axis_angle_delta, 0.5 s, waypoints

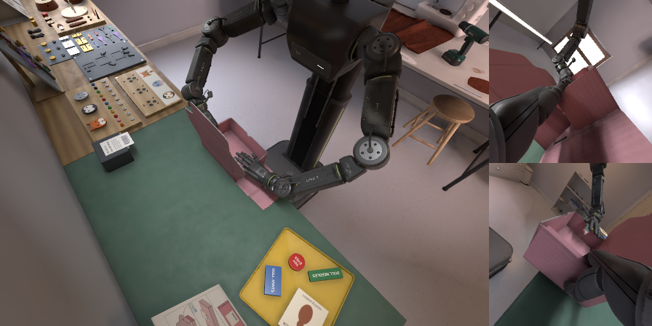R 482 -155 814, 0 7 -100, 1 100 7, 4, tips 14 40 101, 17 55 104, 3 56 103, -10 57 101, -22 71 92. L 466 90 801, -1 -57 -82, -16 81 -56, 24, tips 46 -87 63, 22 -118 85, 4 -129 86, -15 -122 82, -34 -104 71. Base. Camera 846 465 1629, -38 -42 -83, -77 63 4

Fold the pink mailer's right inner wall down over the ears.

right position: 0.1 0.2 0.0; rotation: -0.25 0.05 -0.97 0.6; gripper: 0.0; thumb: 0.1 0.8 -0.3; index: 0.1 -0.5 -0.1; middle: 0.0 -0.2 0.0; ring: 0.0 -0.1 0.0; little: -0.1 -0.1 0.1
left position: 0.0 0.0 -0.1; rotation: -0.20 -0.82 -0.53 0.6; gripper: 2.5; thumb: 0.0 0.0 0.0; index: 0.0 -0.2 -0.3; middle: 0.0 0.0 0.0; ring: 0.0 0.0 0.0; little: 0.0 0.1 0.1
base: 0.0 0.0 -0.1
